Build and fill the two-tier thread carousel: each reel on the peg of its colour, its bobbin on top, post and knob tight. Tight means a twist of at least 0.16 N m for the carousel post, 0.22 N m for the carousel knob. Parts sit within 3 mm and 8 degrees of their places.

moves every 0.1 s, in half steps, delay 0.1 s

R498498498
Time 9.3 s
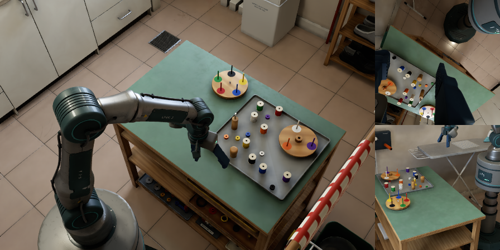C555 R499806432501600500409500541090e427691397

B500501499
B501505498
B503510495
R494496501 B504515493
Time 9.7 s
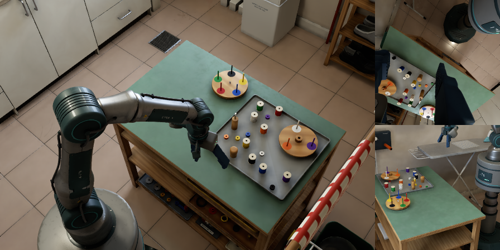C555 R499807432500600500409500542090e426691397

B506520490
B507524488
B508529485
B510534483
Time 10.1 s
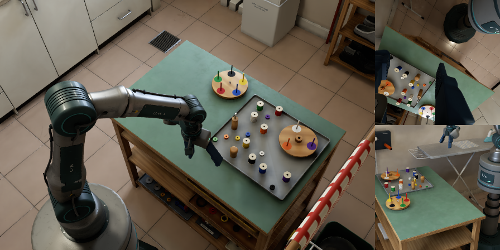C555 R493806436500600500410500544090e420691402

B511538481
B512542479
B514546477
B515550475
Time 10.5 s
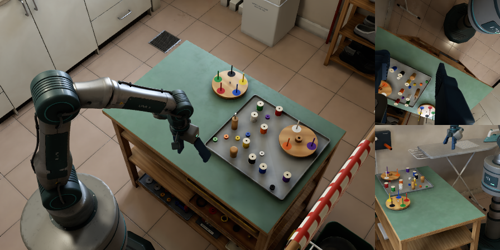C555 R483806441500600500413500550090e409691411

B516554473
B517557472
B518559470
B519562469
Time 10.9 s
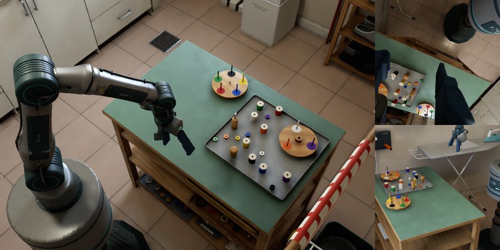C555 R470806451500600500418500557090e394691426

B520565467
B520567466
B521569466
B522570465
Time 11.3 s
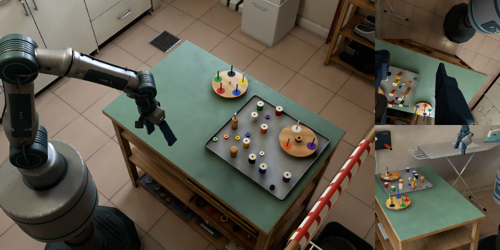C555 R455806463500600500424500564090e378691446

B522571464
B522572464
B522573464
B523573463
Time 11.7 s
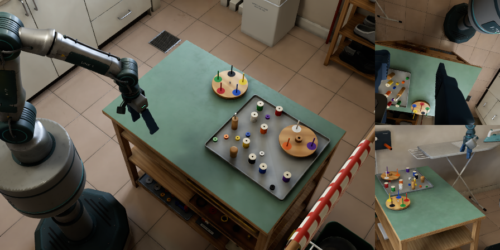C555 R440806479500600500431500572090e362692469

B523573463
B522572464
B521572464
B521570465
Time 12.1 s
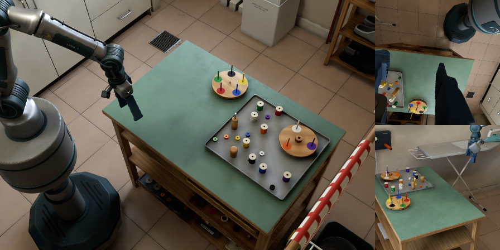C555 R427806496500600500439500579090e348692495

B521569466
B521567466
B520565467
B519562469
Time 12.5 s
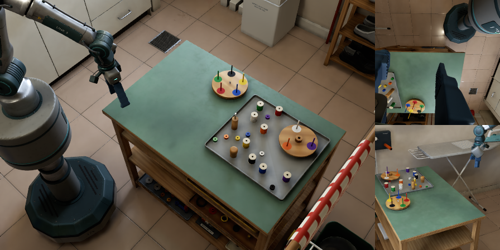C555 R416806513500600500448500585090e338692521

B518559470
B517556471
B516553473
B515550476
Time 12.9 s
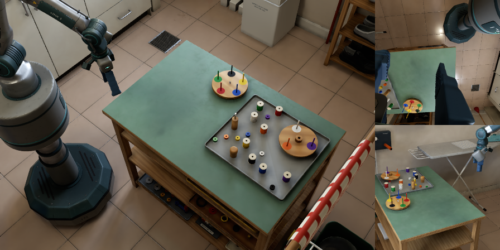C555 R409806529500600500455500589090e331691544

B514546477
B512542479
B511538481
B510534483
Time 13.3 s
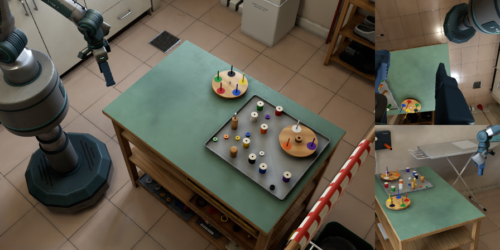C555 R404806541500600500461500592090e327691562

B508529486
B507524488
B506519490
B504515493
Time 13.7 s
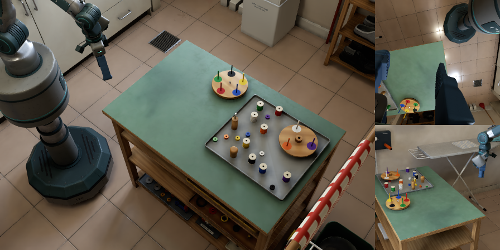C555 R401806549500600500465500594090e326691574

B502510495
hold
hold
hold
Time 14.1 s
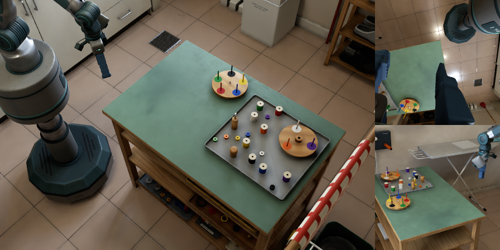C555 R400806551500600500466500594090e325691578

hold
hold
hold
B502501500
B505504498
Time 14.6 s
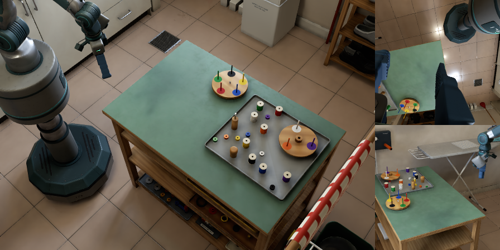C555 R401806551500600500466500594090e325691578

B510508497
B516512496
B521515494
B525518492
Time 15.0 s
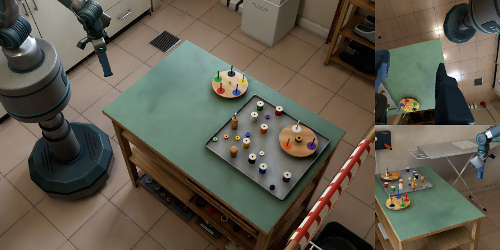C555 R403806554500600500467500594090e328691582

B530522492
B534526491
B538528489
B542531488
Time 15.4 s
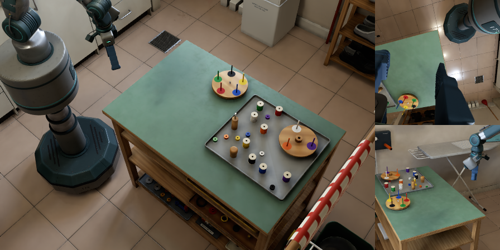C555 R411806564500600500469500595090e336691594

B546534487
B549536486
B552537485
B555539485
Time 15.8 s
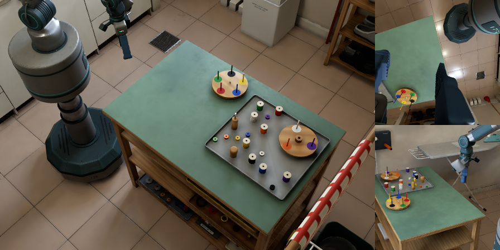C555 R424806579500600500473500596090e350692612

B557541484
B558543484
B559543483
B560544483
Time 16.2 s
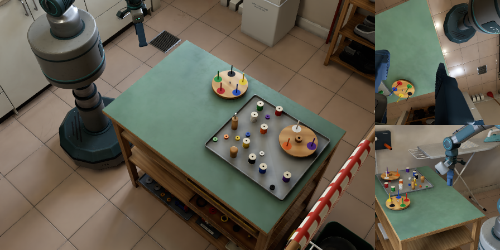C555 R440806597500600500478500597090e368692633

B561544483
B561544483
B560543483
B559543483
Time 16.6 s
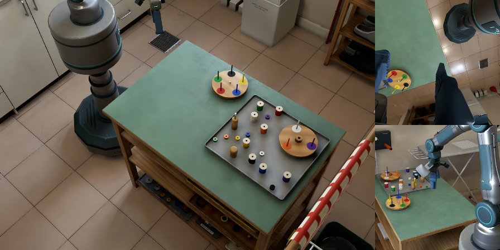C555 R459806616500600500483500598090e389692656

B558542484
B556540484
B553539485
B551537486
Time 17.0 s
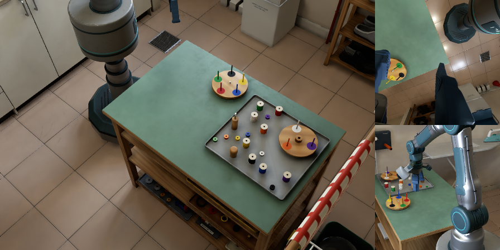C555 R478806633500600500488500599090e410691676

B548535487
B545533487
B541530488
B537527490
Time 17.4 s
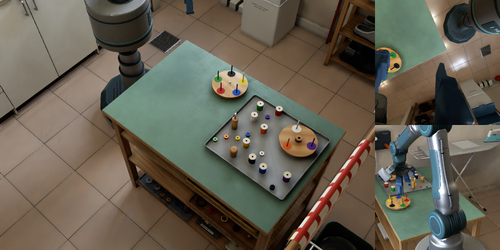C555 R495806647500600500492500600090e428691692

B533524491
B528521492
B523517493
B519514494
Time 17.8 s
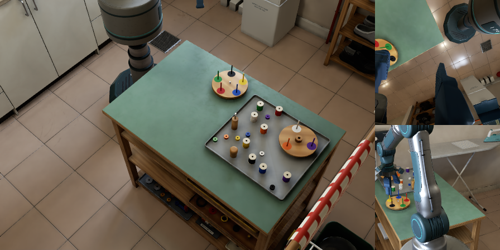C555 R506806656500600500494500600090e441691703

B514510496
B509507498
hold
hold
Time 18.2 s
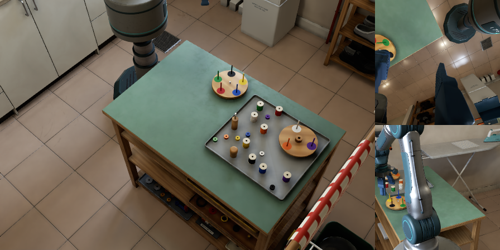C555 R512806660500600500496500600090e447691708

hold
hold
hold
hold
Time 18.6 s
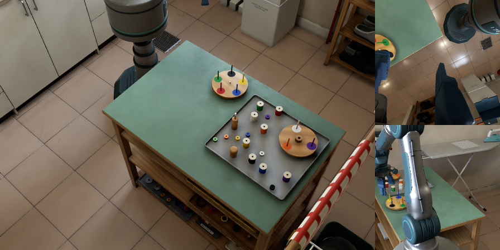C555 R512806659500600500496500600090e447691708

hold
hold
B502501498
B505502495
B508504492
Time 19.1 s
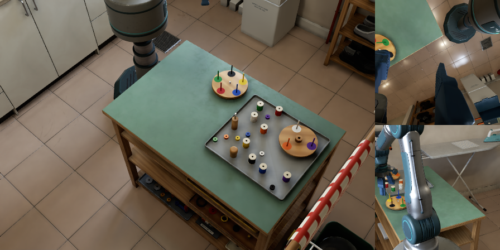C555 R512806659500600500496500600090e448691708

B512506489
B516508485
B520510480
B523511477
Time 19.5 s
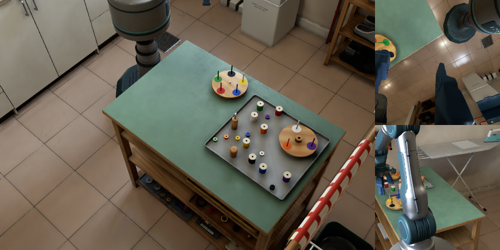C555 R514806659500600500499500600090e452692709

B527513474
B530515471
B534516467
B537517464
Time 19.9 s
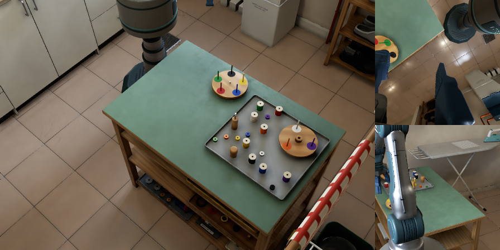C555 R520806658500600500507500600090e462692713

B540518461
B543520458
B546521455
B549522452
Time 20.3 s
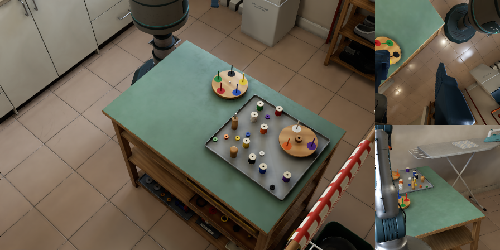C555 R529806654500600500518500598090e477692716

B552523449
B555525447
B557526445
B559526443
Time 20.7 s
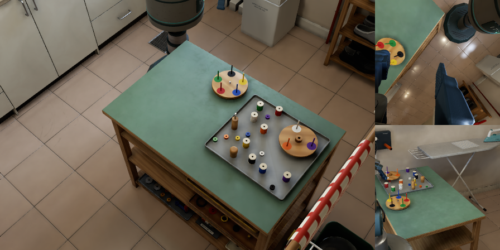C555 R539806649500600500533500595090e497692717

B561527441
B563528439
B565528438
B566528436
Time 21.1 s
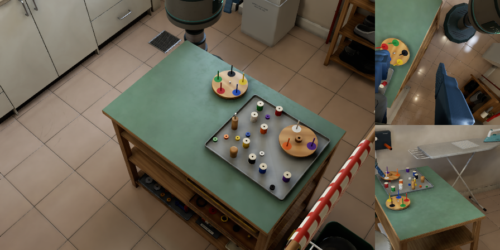C555 R550806641500600500549500587090e521692716

B567529435
B568530434
B570530433
B571531432
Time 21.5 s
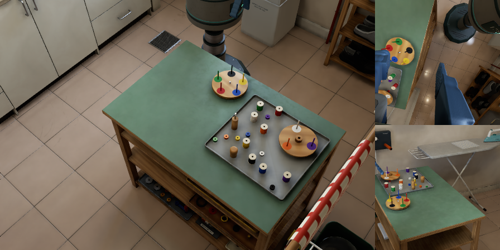C555 R560806630500600500565500576090e546692709

B571531432
B571530432
B571530432
B570531432
